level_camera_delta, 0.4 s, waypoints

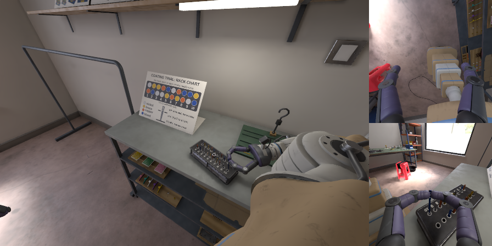R 158 407 320, -97 22 -8, -8 0 100, 0, tips 0 -9 129, 0 8 130. L -393 276 52, 0 100 0, 71 0 71, 126, tips 0 75 146, 0 -74 147. Base. Head -45 36. Camera 1334, 0 59 81, 100 0 0

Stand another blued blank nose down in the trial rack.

R498516502500499501499t500503498i500493496 L500500500500500500500
